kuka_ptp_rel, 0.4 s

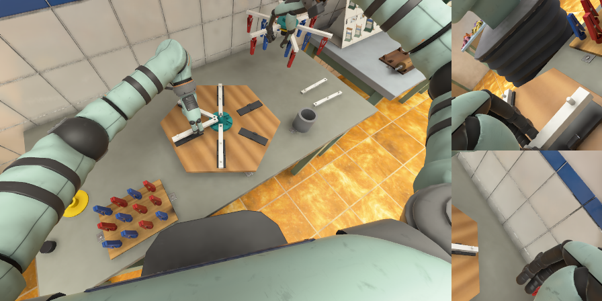R joints 68 65 -42 87 109 -81 22, 585 -260 290, 0 1 -100, 82 58 0, 25, tips 12 21 104, 18 59 106, 3 59 105. L joints 70 14 -48 56 142 -137 -56, 457 11 111, 0 0 -100, 95 33 1, 9, tips 13 -28 105, 17 -50 106, 3 -50 106. Torso joints 278. Base. Camera 108 -15 587, 46 -10 -88, -19 -98 2

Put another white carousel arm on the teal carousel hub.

R: GRIP(25.2)
L: PTP_REL {A1 -0.12, A2 0.33, A3 -0.06, A4 0.46, A5 0.22, A6 -0.05, A7 0.18}
L: GRIP(0.0)
